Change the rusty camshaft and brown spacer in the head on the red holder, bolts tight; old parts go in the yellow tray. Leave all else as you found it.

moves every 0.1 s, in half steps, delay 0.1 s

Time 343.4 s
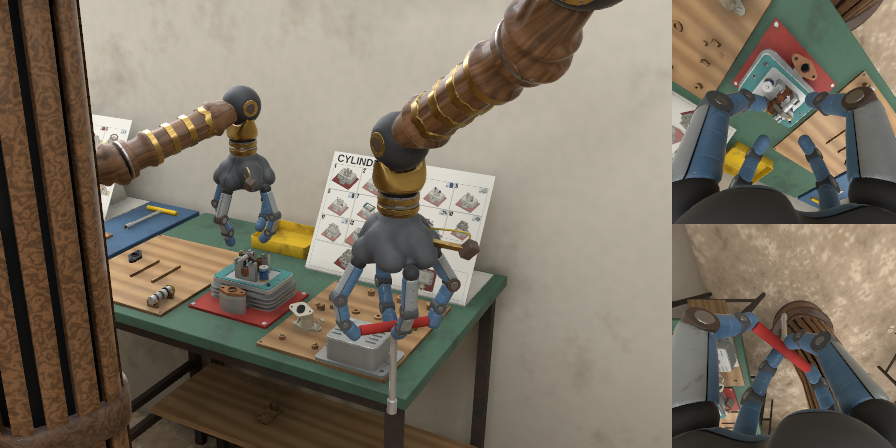C521 R522641510500600500404500472103t500439678i514500678m500561678r487500678e557506437 L450663656500600500449500414076t500552679i544500678m500457678r456500678e367609594

L494522504t500499500i502500501m500498501r498500501
L496518502t500498500i502500500m500498500r498500500
L496512500500500500500
hold
L498500500
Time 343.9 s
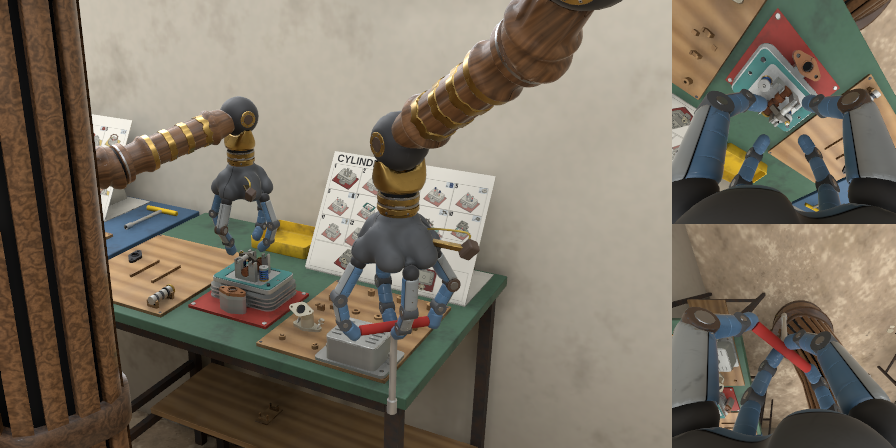C521 R522641510500600500404500472103t500439678i514500678m500561678r487500678e557506437 L449668657500600500451500413073t500547679i546500679m500454679r454500679e366609594

L498500500
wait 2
L498512498
L498524498
L496528500
L496524500
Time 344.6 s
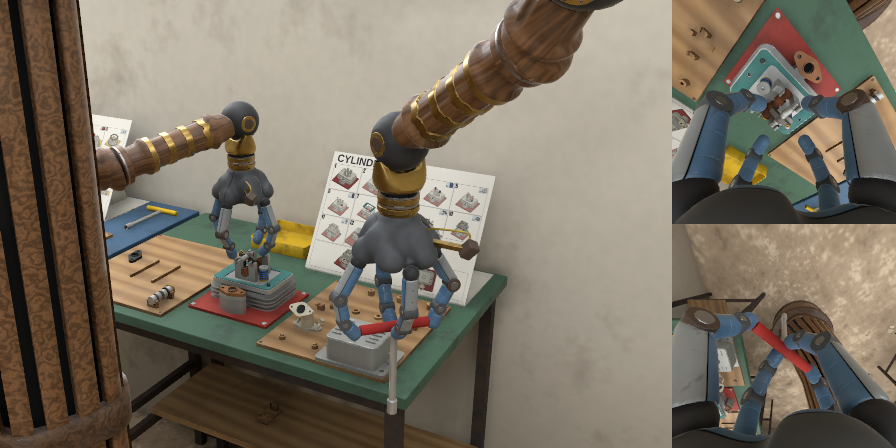C521 R522641510500600500404500472103t500439678i514500678m500561678r487500678e557506437 L449672656500600500451500413073t500547679i547500679m500453679r453500679e366609594

L496520500
L498518500
L498510500
hold
Rm501459486 Lt500497500i499500501m500502500r502500500
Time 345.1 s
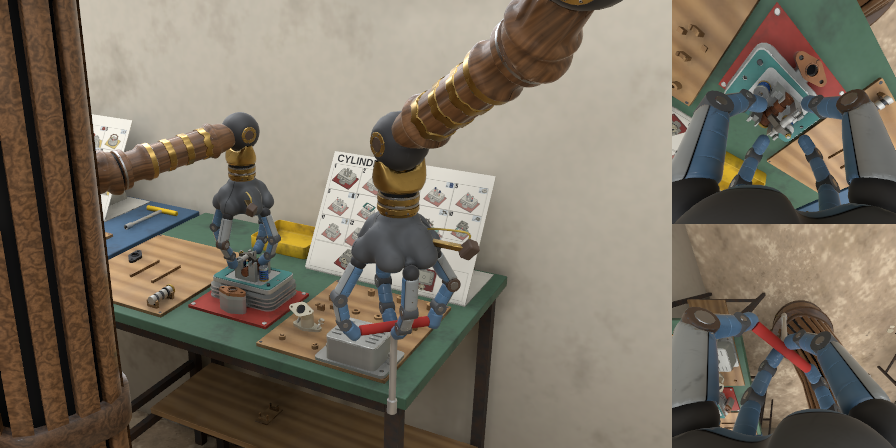C521 R522641510500600500404500472103t500439678i514500678m500561678r487500678e557506437 L450676656500600500451500413073t500547679i545500678m500453679r453500679e366609594

Lt500491500i494500501m500508500r508500500
Lt500498500i500500501m500501500r501500500
Lt500496498i495500498m500506498r506500498
Lt500494498i490500497m500510497r510500497
hold
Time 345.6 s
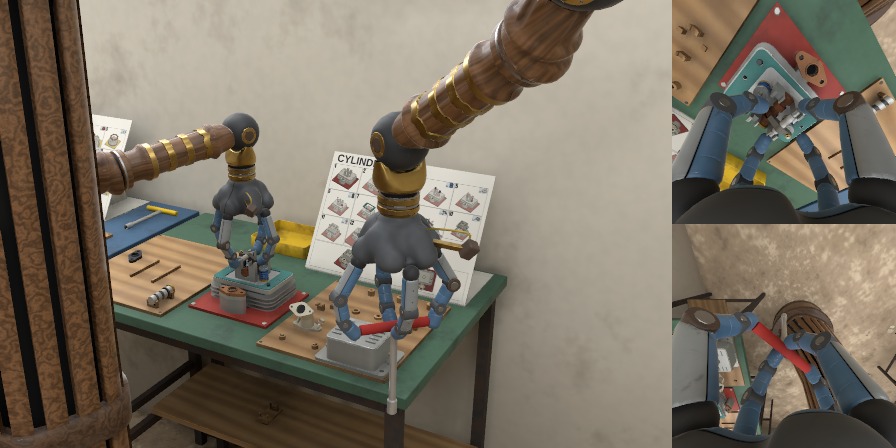C521 R522641510500600500404500472103t500439678i514500678m500561678r487500678e557506437 L449676656500600500451500413059t500540678i539500677m500460677r461500677e366609594

hold
Lt500495498m500507498
L496498500t500494498i498500500m500508498r502500500
L496492500
L496484500
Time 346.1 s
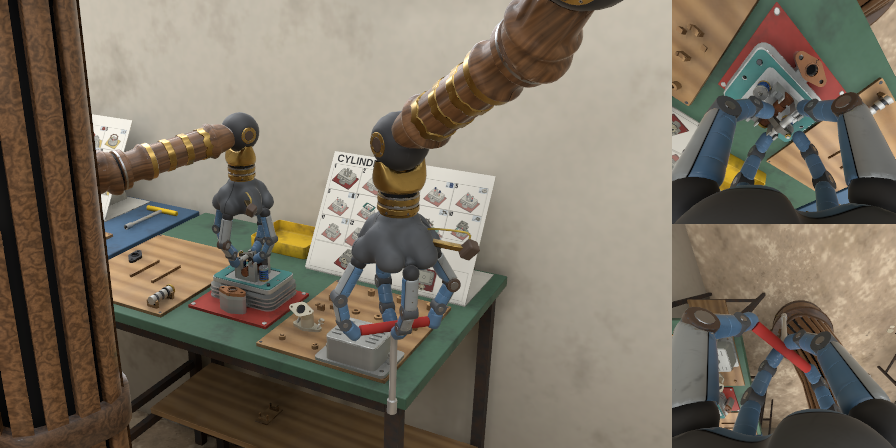C521 R522641510500600500404500472103t500439678i514500678m500561678r487500678e557506437 L449676656500600500451500413057t500538678i532500676m500461678r468500676e365609594

L498476500
L498474500
L498482500
hold
L498496500
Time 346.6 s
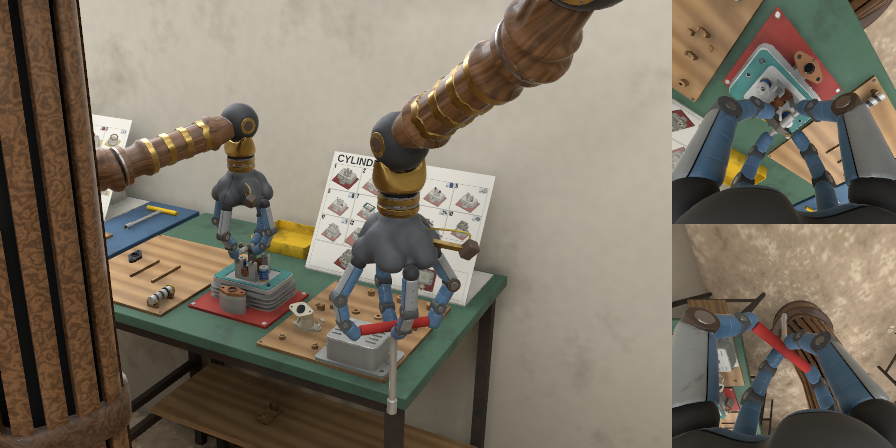C521 R522641510500600500404500472103t500439678i514500678m500561678r487500678e557506437 L449671656500600500451500413057t500538678i531500676m500461678r469500676e366609594

hold
hold
hold
L500478500
L508460498e514502504
L532468490
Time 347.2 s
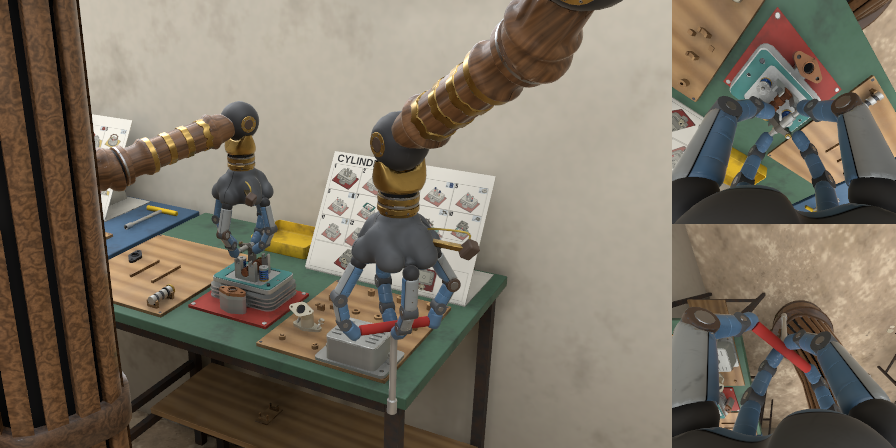C521 R522641510500600500404500472103t500439678i514500678m500561678r487500678e557506437 L450668656500600500451500413057t500538678i531500676m500461678r469500676e367609594

L558488481
L578512475
L588528473
L590536471
L590538471
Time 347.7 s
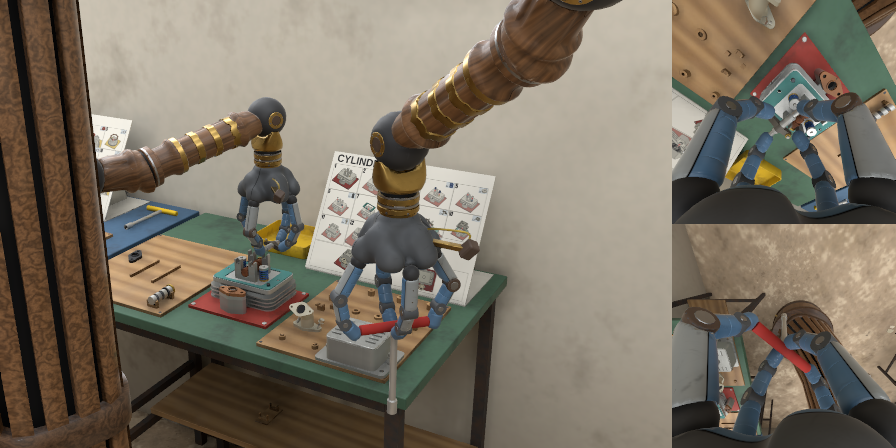C521 R522641510500600500404500472103t500439678i514500678m500561678r487500678e557506437 L469669650500600500451499413057t500538678i531500676m500461678r469500676e387610590

L590538473
L584538475
L566540479
L546542485
L528542490
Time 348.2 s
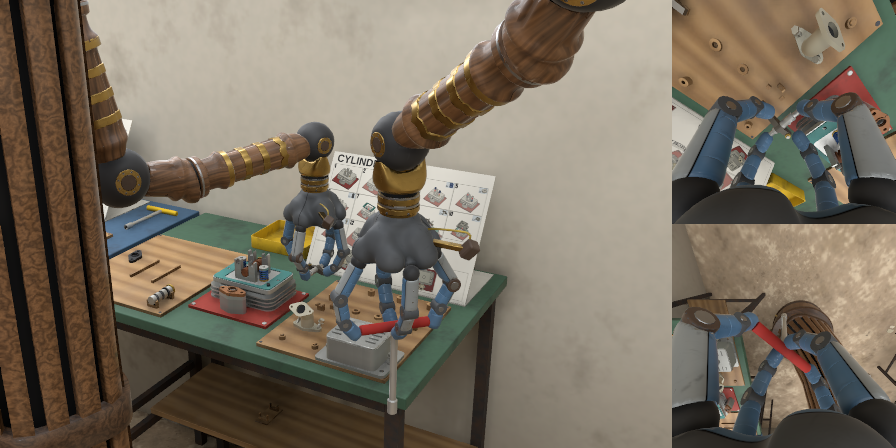C521 R522641510500600500404500472103t500439678i514500678m500561678r487500678e557506437 L491681643499600499451499413057t500538678i531500676m500461678r469500676e405608586

L514542494
L504538498
L500530500
L498518500
hold
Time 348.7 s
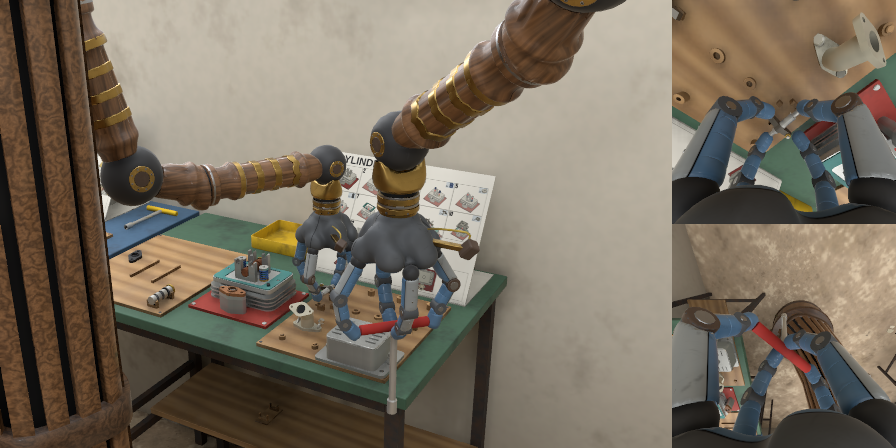C521 R522641510500600500404500472103t500439678i514500678m500561678r487500678e557506437 L495691642499600500451500413057t500538678i531500676m500461678r469500676e408607586

L498500500
hold
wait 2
L498508500
L498516500
L498516500
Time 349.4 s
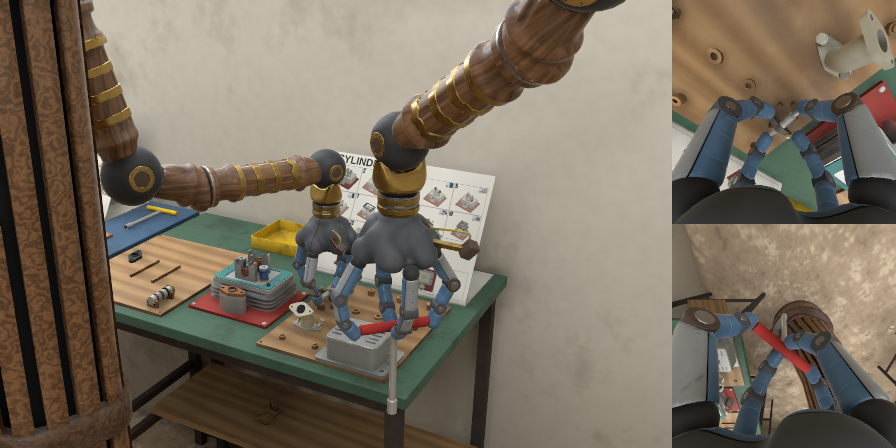C521 R522641510500600500404500472103t500439678i514500678m500561678r487500678e557506437 L495693642500600500451500413057t500538678i531500676m500461678r469500676e408607586

L498512500
hold
hold
Lt500496499m500507498
Lt500499500m500502499
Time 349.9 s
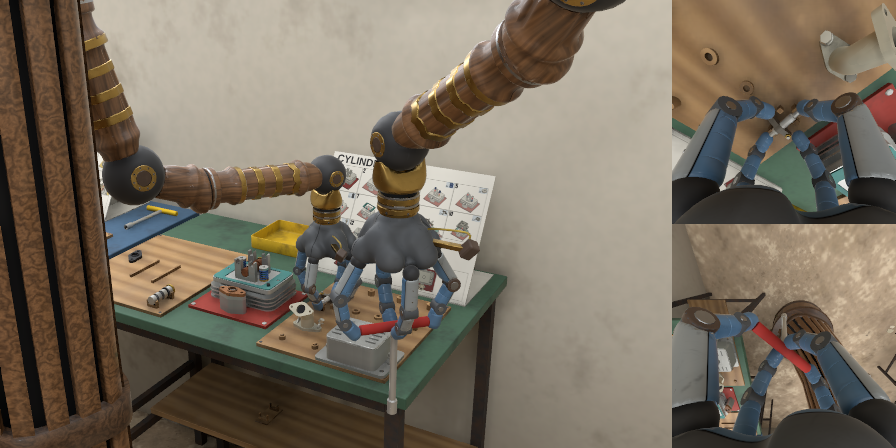C521 R522641510500600500404500472103t500439678i514500678m500561678r487500678e557506437 L495695642500600500451500413057t500538678i531500676m500461678r469500676e409607586

Lt500501500i501500500m500499500r499500500
Lt500501500i502500500r498500500
Lt500502500i503500500m500498500r497500500
Lt500502500i503500500m500498500r497500500
Lt500506500i508500501m500494500r492500501
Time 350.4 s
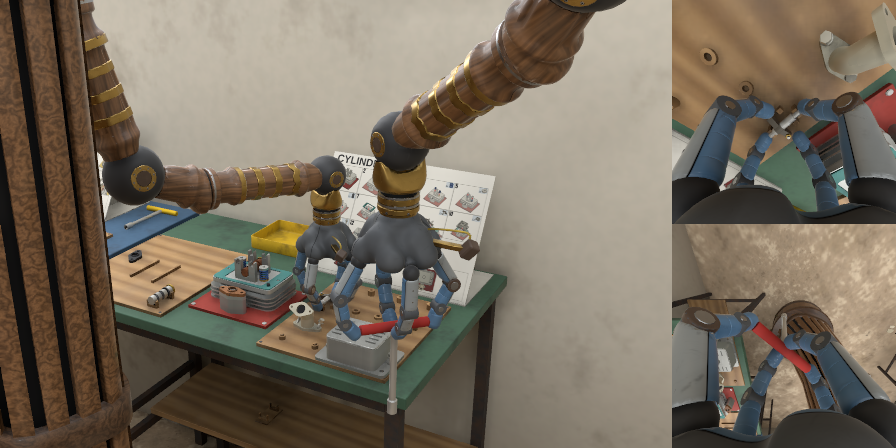C521 R522641510500600500404500472103t500439678i514500678m500561678r487500678e557506437 L495696642500600500451500413062t500541679i533500676m500459678r466500676e409607586

Lt500505500i510500502r490500502
Li510500502r491500502
Lr493500501
L498496500t500501500i504500501r496500501
L496476500
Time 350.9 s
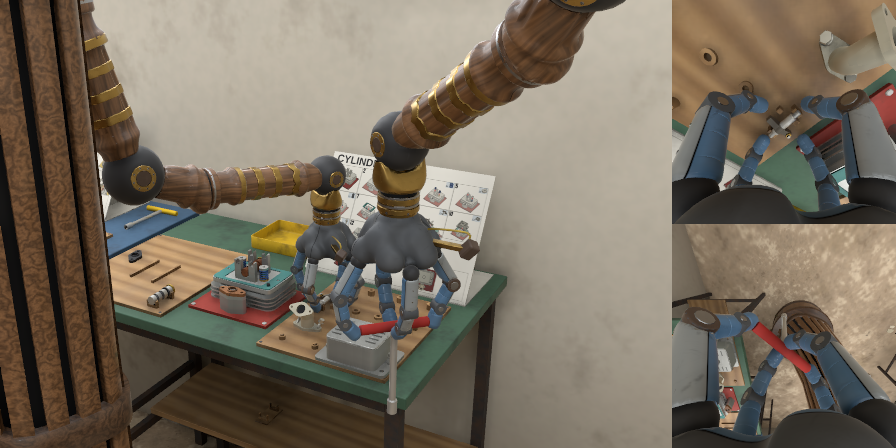C521 R522641510500600500404500472103t500439678i514500678m500561678r487500678e557506437 L495696642500600500451500413072t500546679i545500678m500454678r455500678e409607586

L496450500e500500492
L498428500
L498418498
L496430500
L498450502
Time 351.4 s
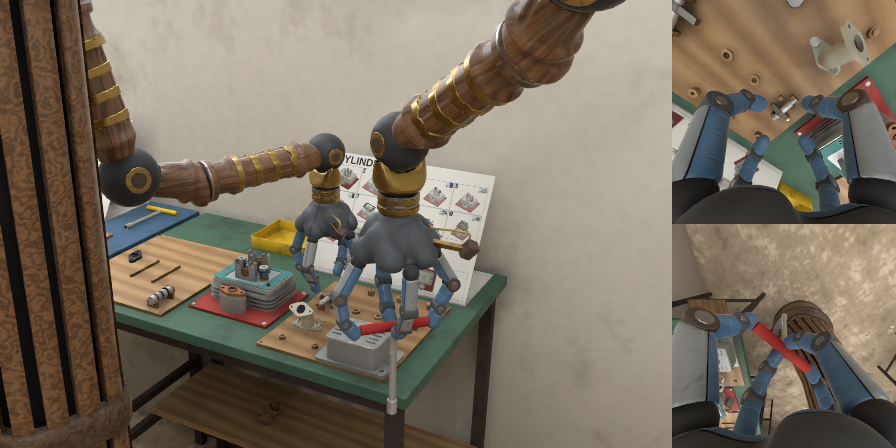C521 R522641510500600500404500472103t500439678i514500678m500561678r487500678e557506437 L495679642501600500451501413073t500547679i546500679m500454678r454500678e407608585

L498474502
hold
hold
hold
Li501500501m500499501r499500501
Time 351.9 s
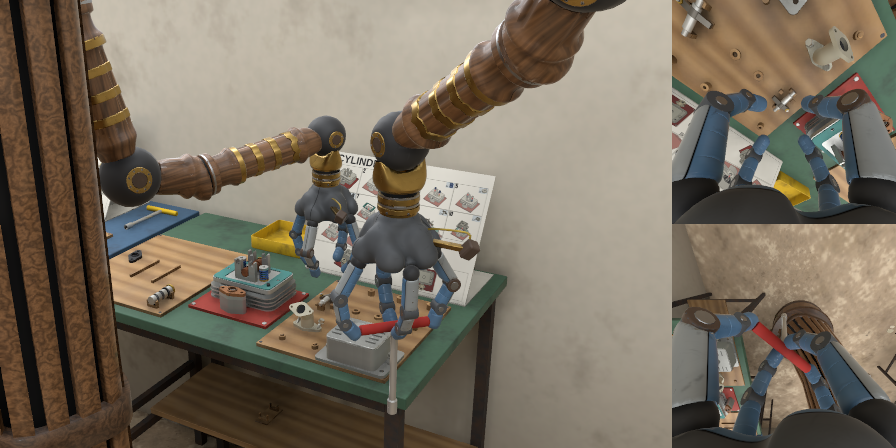C521 R522641510500600500404500472103t500439678i514500678m500561678r487500678e557506437 L495675642500600500451500413073t500547679i546500679m500454678r454500679e407607585

Lt500509503i514500503m500491503r484500504
Lt500526505i540500506m500471505r458500504
Lt500547503i572500495m500451502r426500493
Lt500551497i574500483m500448497r430500484
Lt500533496m500464495r442500474
Lt500517496i524500486
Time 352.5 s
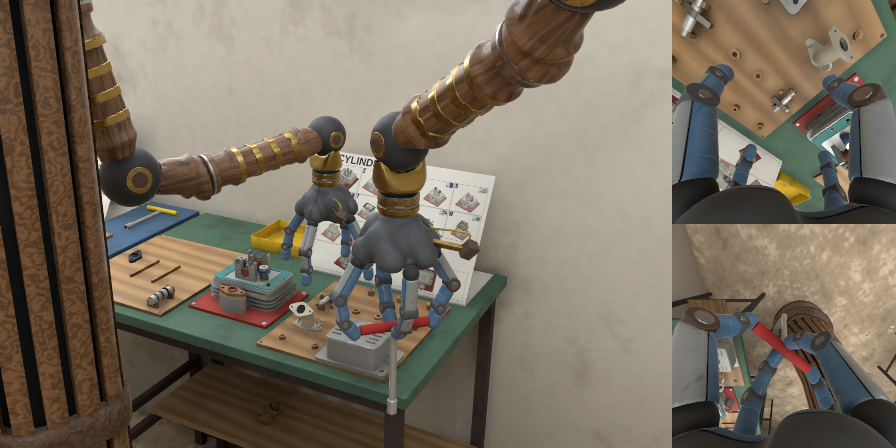C521 R522641510500600500404500472103t500439678i514500678m500561678r487500678e557506437 L495675642500600500451500413180t500600681i623500674m500401682r377500673e407607585

Lt500508498i515500489
Li512500490
Lt500501500
L492498498500504500500t500487500m500505499
L480496496502514500500t500486500m500511499
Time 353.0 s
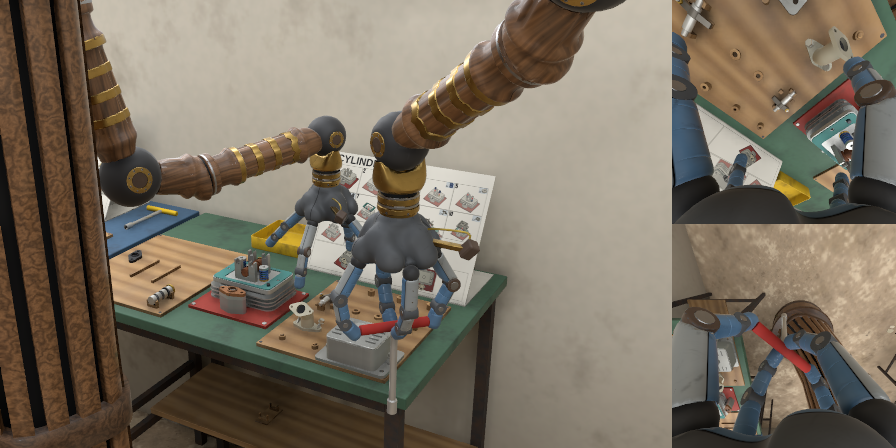C521 R522641510500600500404500472103t500439678i514500678m500561678r487500678e557506437 L495675642500600500451500413195t500611679i645500658m500391679r355500658e407608585

L470496496506522500500t500489500m500511500
L466494497506526502500t500493500m500512500
L460494495508532502500t500494500m500512500
L452494493510540502500t500495500m500512500
L444494493510544504500t500495500m500512500
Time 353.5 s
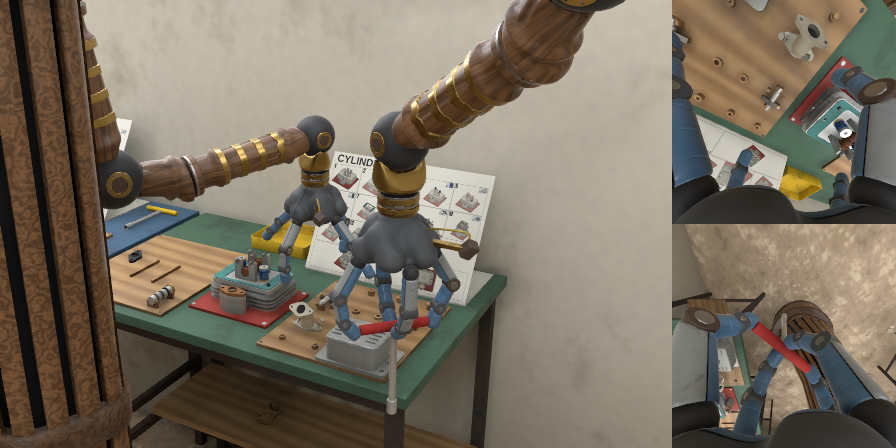C521 R522641510500600500404500472103t500439678i514500678m500561678r487500678e557506437 L487673641500600507431505428163t500593679i646500657m500410679r355500658e392610588

L442492491510546504500t500493500m500512500
L440492493510548504500t500492500m500512500
L440494493510548504500t500492500m500512500
L440494491512548504500t500492500m500512500e413490537
L438492491512550504500t500492500m500512500
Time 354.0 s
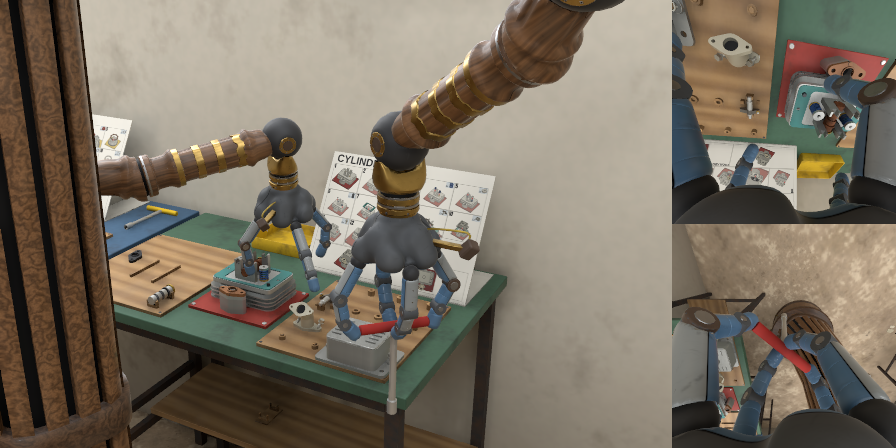C521 R522641510500600500404500472103t500439678i514500678m500561678r487500678e557506437 L471671639502598517406508467134t500582679i646500657m500428679r355500658e368609596

L438492493510550504500t500492500m500512500
L438494493510548504500t500492500m500512500
L442496493510548504500t500491500m500512500
L442496493510546504500t500489500m500505500e419464551
L446500493510542502500t500488500m500505500e425460551
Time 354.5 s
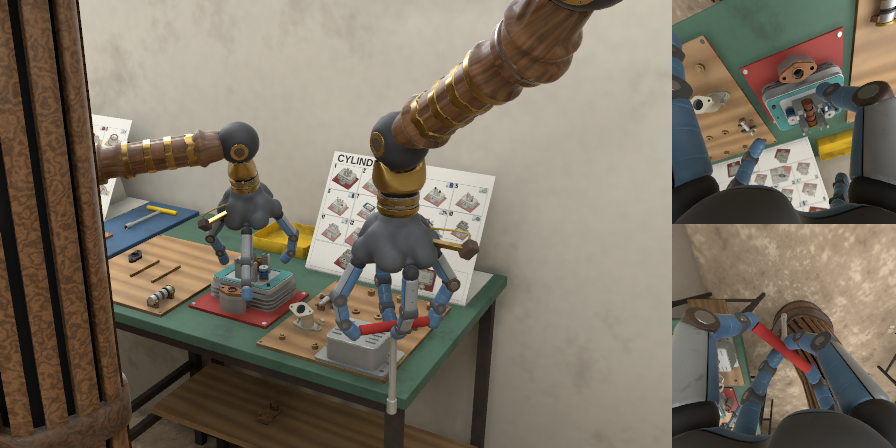C521 R522641510500600500404500472103t500439678i514500678m500561678r487500678e557506437 L455669637509596526401505516103t500568679i646500657m500446679r355500658e343601609

L452506495508536502500t500488500m500504500e437460543
L460514497506530502500t500487500e453466535
L468524496504524502500t500497499i499500501m500505499r501500500
L478528496504518500500t500495498i495500504m500509498r506500505
L486528498502510500500t500498500i501500500m500501500r499500499
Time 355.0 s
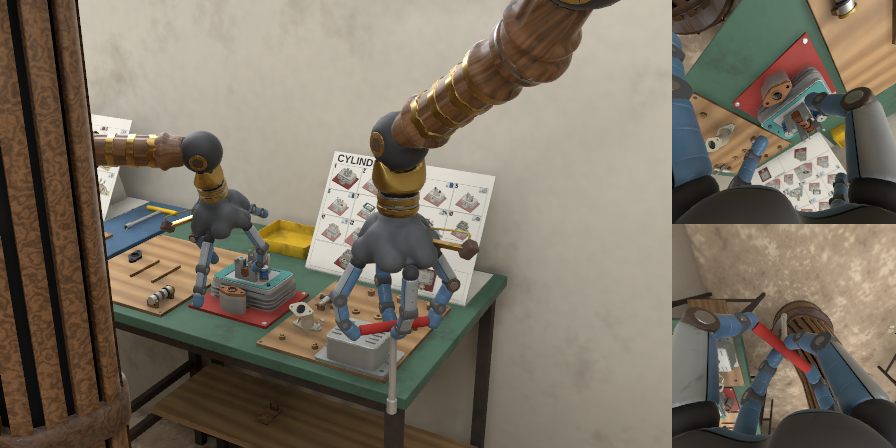C521 R522641510500600500404500472103t500439678i514500678m500561678r487500678e557506437 L445673636515594530411500545082t500553679i645500658m500452678r356500659e330593618

L490526498500506500500t500494499i499500501m500503499r500500501
L492522500t500499501i502500498m500495501r497500497
L496516500i501500499
L496510500500500500500
hold
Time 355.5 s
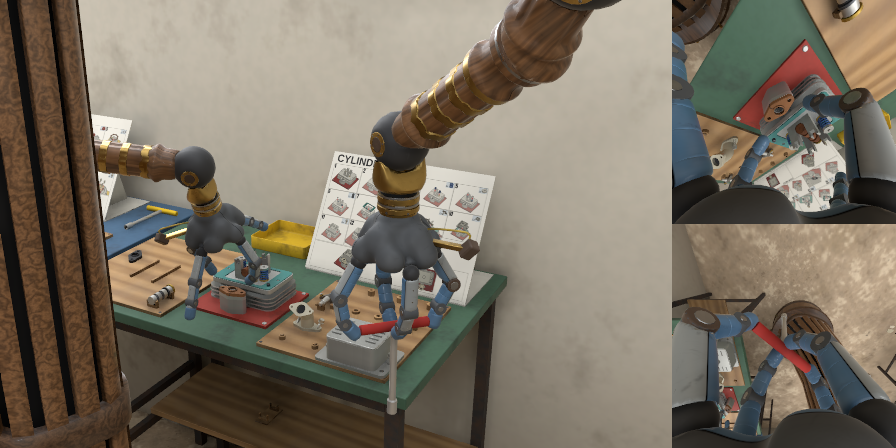C521 R522641510500600500404500472103t500439678i514500678m500561678r487500678e557506437 L443680636517594530413500548079t500550679i645500658m500451678r355500658e330592618

L498500500
Lr499500500
hold
hold
L498512500
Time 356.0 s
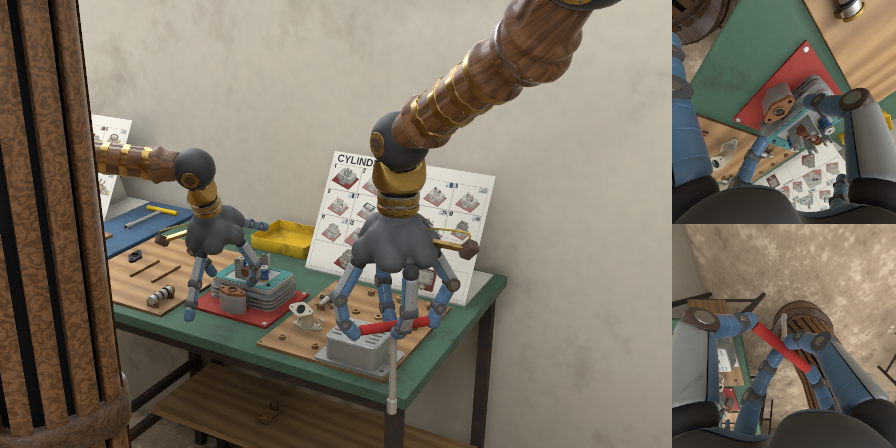C521 R522641510500600500404500472103t500439678i514500678m500561678r487500678e557506437 L443680636517594530413500549080t500550679i646500657m500450679r353500657e330592618

L500524502
L500526502
L498522500
L498520500e506502504
L498518500e506502506
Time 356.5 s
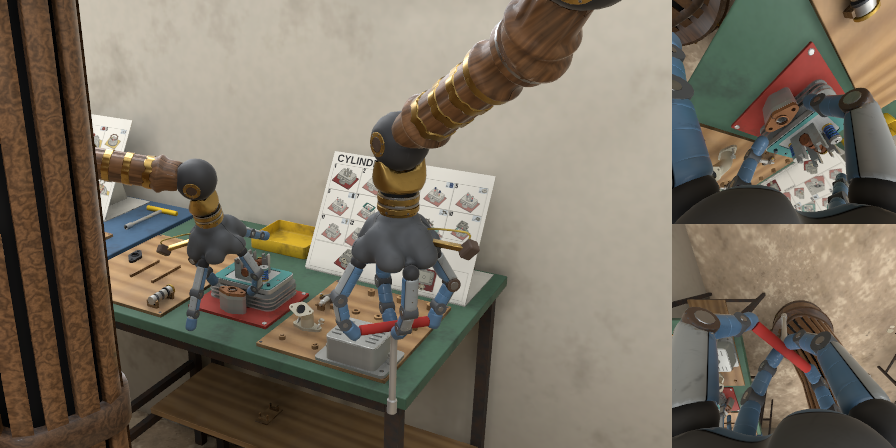C521 R522641510500600500404500472103t500439678i514500678m500561678r487500678e557506437 L444686637516594530413500548080t500550679i646500657m500450679r354500657e331593618

L496510500
hold
L498500498
Lt500497500m500502500
Lt500491500m500508500
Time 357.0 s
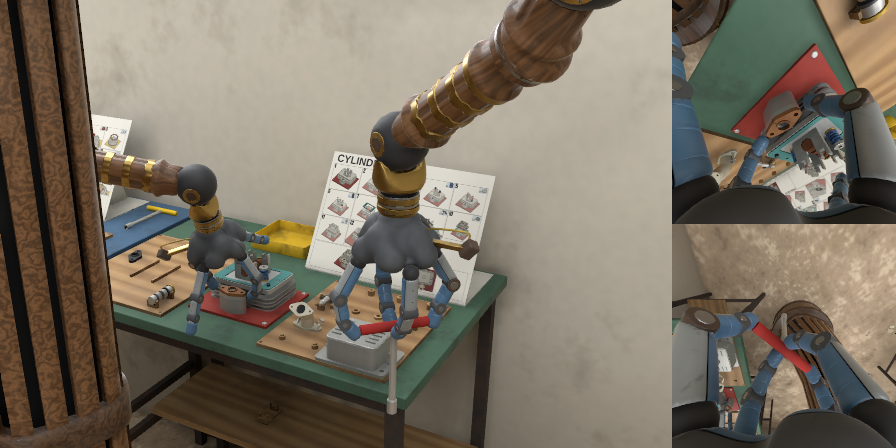C521 R522641510500600500404500472103t500439678i514500678m500561678r487500678e557506437 L444688636517594530413500548079t500549679i646500657m500451679r354500657e332594618

Lt500488500m500511500
Lt500496500m500504500
Lt500498499i497500503m500503499r502500502
Li494500505r504500503
L498498500t500496499i492500506m500504499r505500504
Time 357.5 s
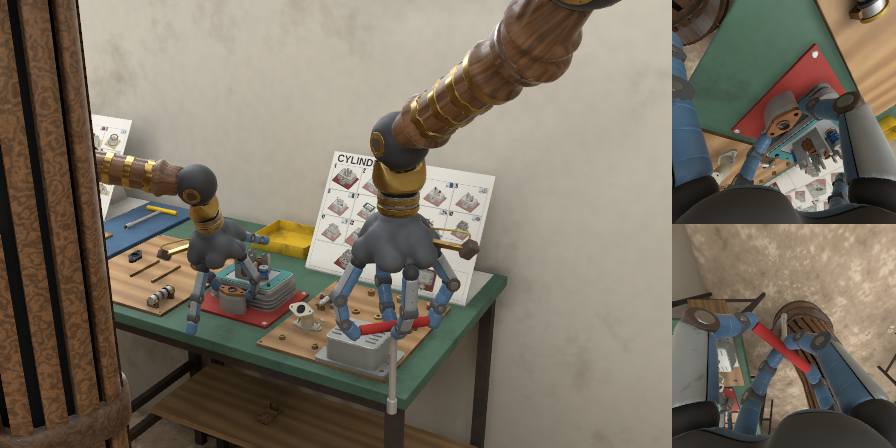C521 R522641510500600500404500472103t500439678i514500678m500561678r487500678e557506437 L444688636517594530413500548064t500542679i644500659m500458678r356500659e332594618

L498490500i493500505r504500503
L498480500i495500504r506500505
L498464500r506500505
L496450500i498500502m500504499
L496442500r502500501
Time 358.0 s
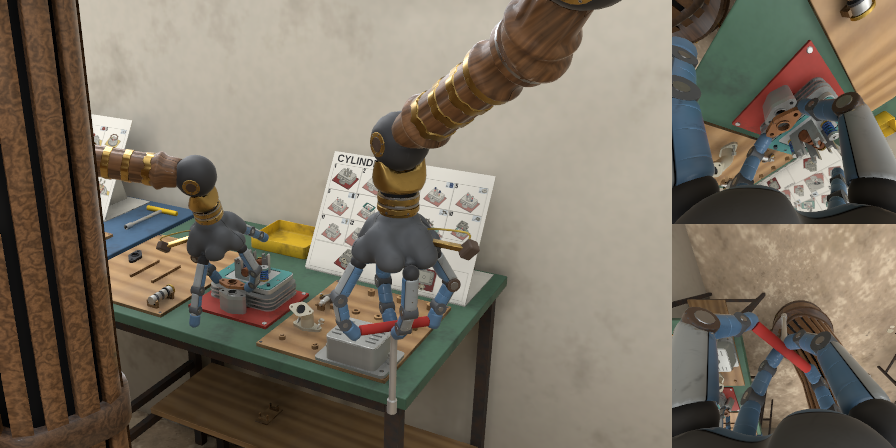C521 R522641510500600500404500472103t500439678i514500678m500561678r487500678e557506437 L444680636517594530413500549063t500541679i636500666m500458679r364500666e330593618

L496440502e494494508
L498450502e498494508
L498464500i499500500r501500500e500498504
L498480500
L498492500
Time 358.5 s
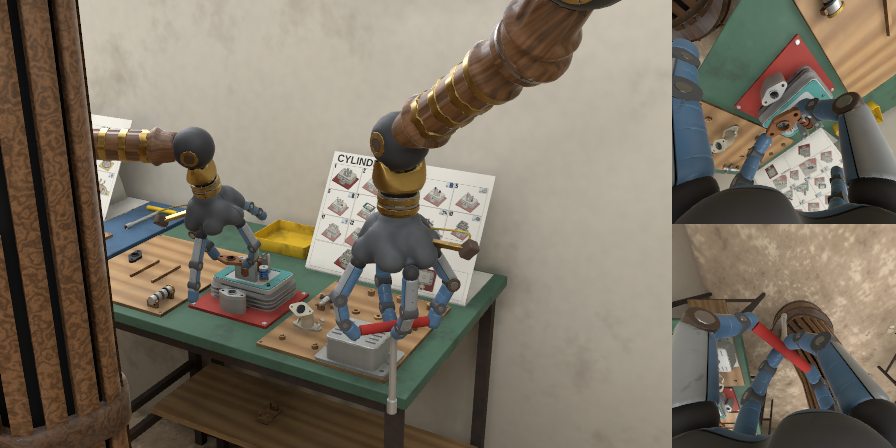C521 R522641510500600500404500472103t500439678i514500678m500561678r487500678e557506437 L444668636517594530413500549063t500541679i634500666m500458679r366500666e328591620

hold
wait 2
B504501498
B513505494
B525510489
B533512486
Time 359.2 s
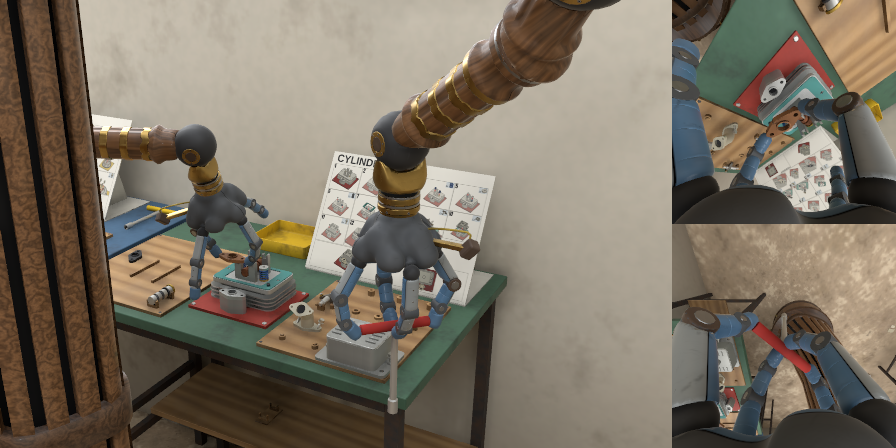C521 R523641511500600500404500474103t500439678i514500678m500561678r487500678e558506440 L447668639517594530413500550063t500541679i634500666m500458679r366500666e333591626

B534512486
L502502506 B527510489
B514505494
hold
hold
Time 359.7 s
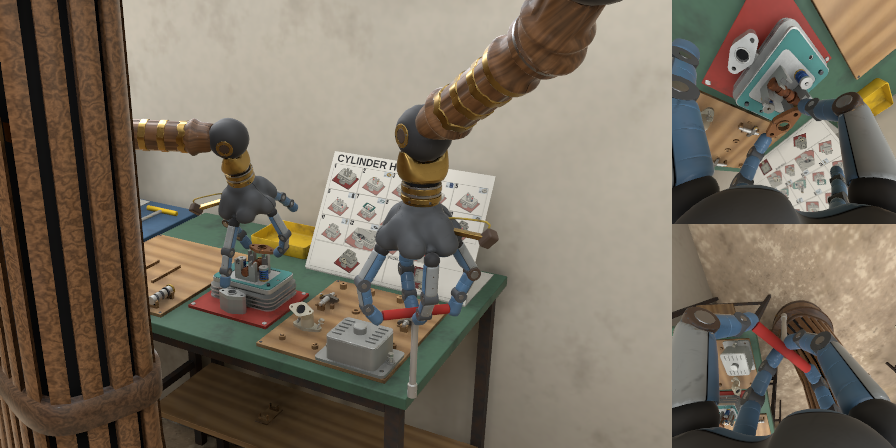C521 R531642522499600499403499477103t500439678i514500678m500561678r487500678e561506445 L459669652518594528415500553063t500541679i634500666m500458679r366500666e342591639

Rm503459486r532501477
hold
hold
hold
hold
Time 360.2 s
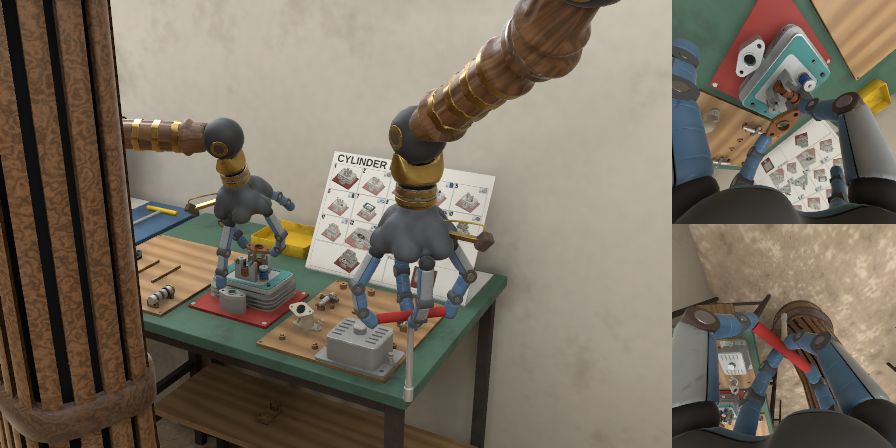C521 R530641519500600500403500477103t500439678i514500678m500561678r487500678e561506445 L458668649518594529415500553063t500541679i634500666m500458679r366500666e342591639

hold
hold
L496472496
R498498500 L498450500
L504436508498498500500
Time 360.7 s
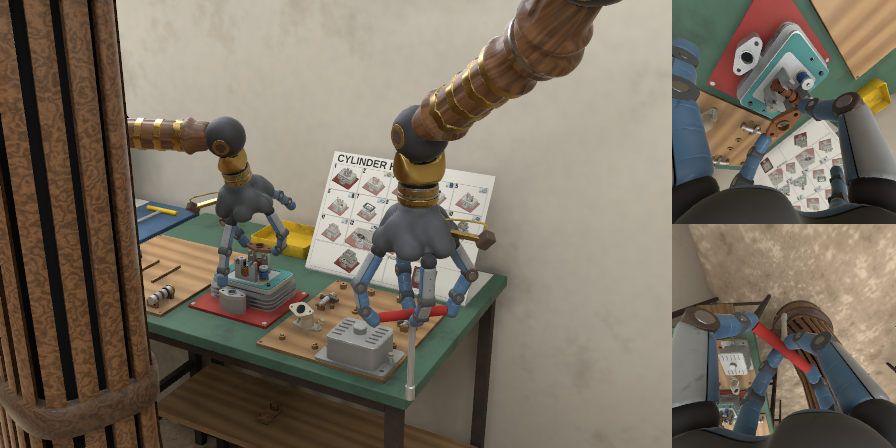C521 R529641519500600500403500477103t500439678i514500678m500561678r487500678e561506445 L458664649518594529415500553063t500541679i634500666m500458679r366500666e342591639

L510432516496494502500e520510500
L526438532492488502500
L543450549490482504500
L551472559488480504500
L555492563486478504500
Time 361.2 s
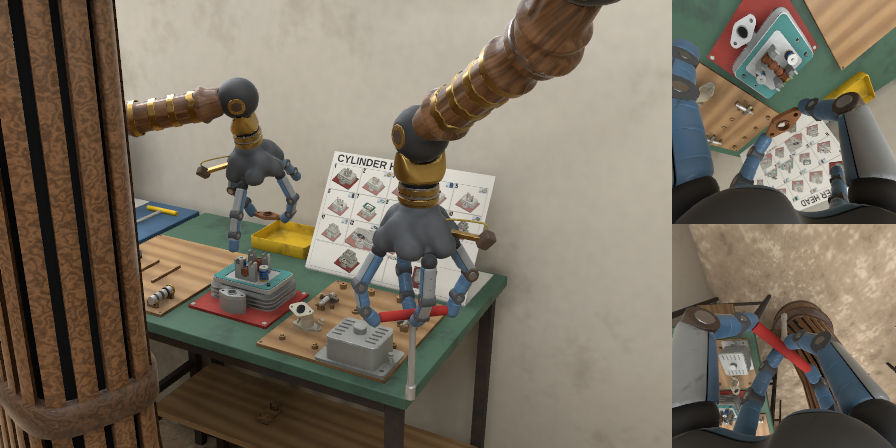C521 R530641520500600500403500477103t500439678i514500678m500561678r487500678e561506445 L466649658514596524410502544063t500541679i634500666m500458679r366500666e356599634

L549500557488478504500e607544462
L533502540494484502500
L518502524498490500500
L510500520498492500500
L510500520498494500500
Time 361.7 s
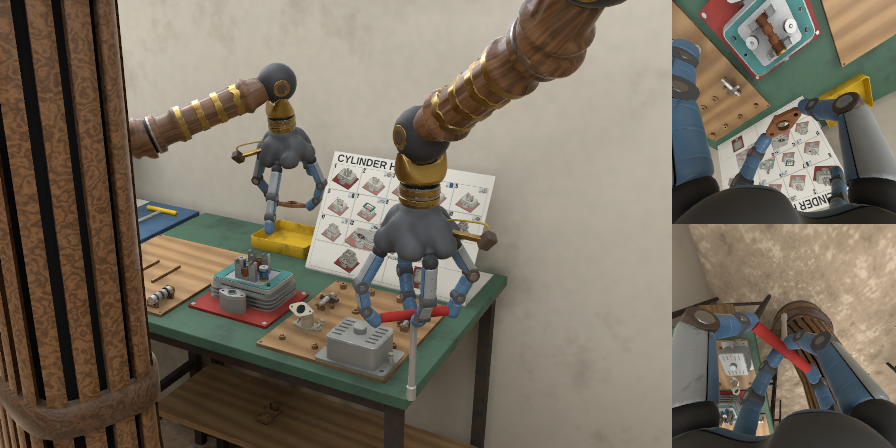C521 R530641520500600500403500477103t500439678i514500678m500561678r487500678e561506445 L476649669508598516405503530063t500541679i634500666m500458679r366500666e376607625

L512500520498494500500
L514500520498492502500
L514502520498492502500
Rm501459486r532500477 L518498522498494500500e569510457
L514498520498494500500e583508435
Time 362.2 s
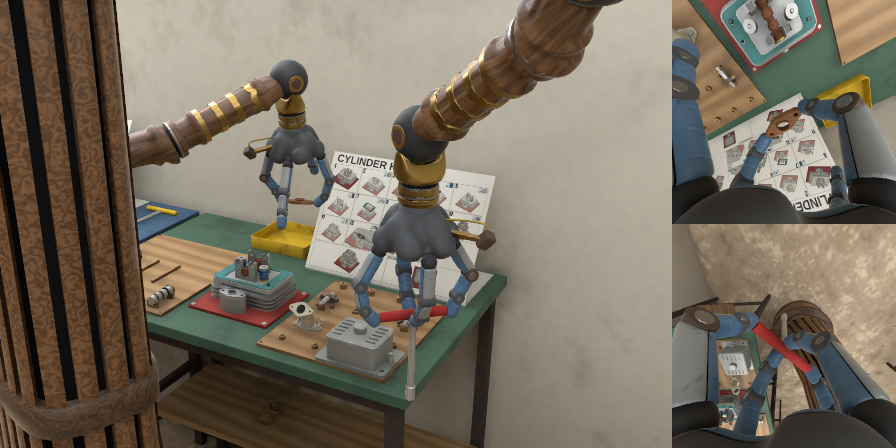C521 R530641520500600500403500477103t500439678i514500678m500561678r487500678e561506445 L481649675505599513403502523063t500541679i634500666m500458679r366500666e391610616

L502510510496492502500e589504411
L496510506498492502500e595496407
L502500518500494500500e613488412
L508496516500496500500e595484443
L506496518500494502500e564486475
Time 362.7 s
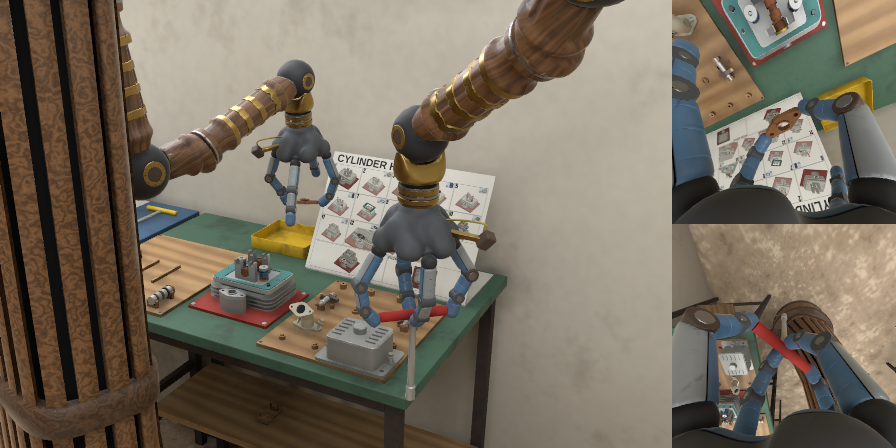C521 R530641520500600500403500477103t500439678i514500678m500561678r487500678e561506445 L483650678505599509402503518063t500541679i634500666m500458679r366500666e416608595

L504498518500494502500e548486489
L502498518500494500500e544488491
L500500516498494500500e542488493
L502500514498494500500e542486495
L504498514500494500500e542484495
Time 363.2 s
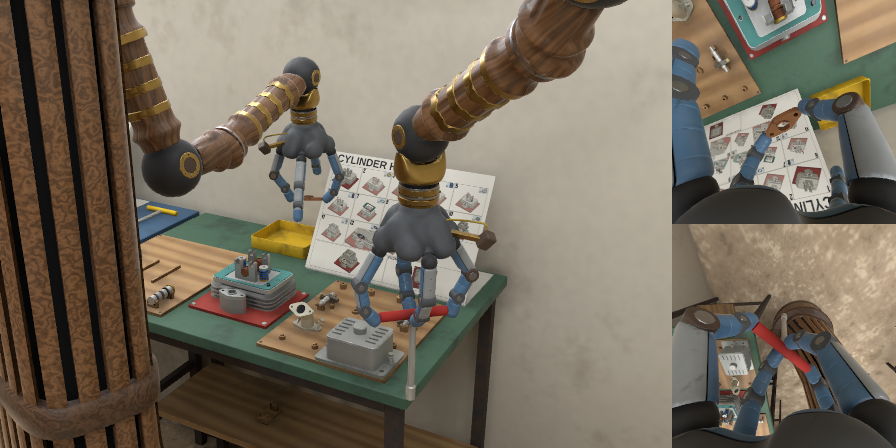C521 R530641520500600500403500477103t500439678i514500678m500561678r487500678e561506445 L484650683503600507401503512063t500541679i634500666m500458679r366500666e428605593

L504500514498494502500e542486497
L502500514498494502500e540486501
L502500516498496500500e538484501
L502500516498496500500e538484501
L500500526498490500500e552476507
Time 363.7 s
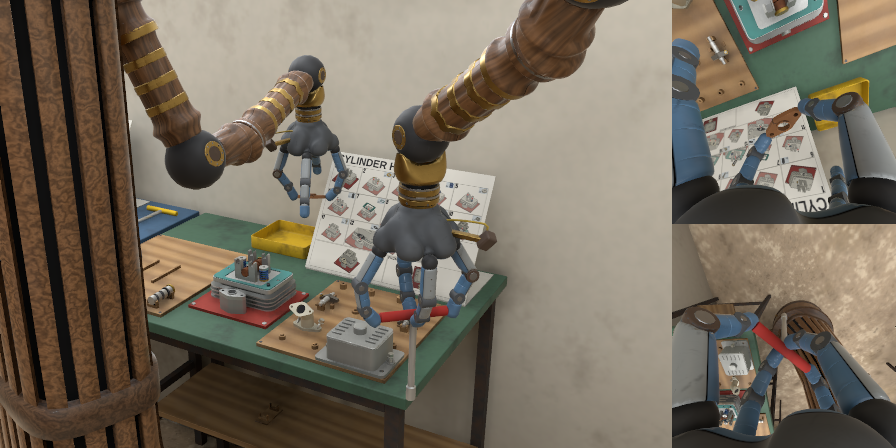C521 R530641520500600500403500477103t500439678i514500678m500561678r487500678e561506445 L486651687502600504400502507063t500541679i634500666m500458679r366500666e438601593

L497502548494482500500e590454521
L493506570490476500500e615432542
L485506582490472500500e613424562
L467504589490470500500e581436581
L449504591492468500500e543456595
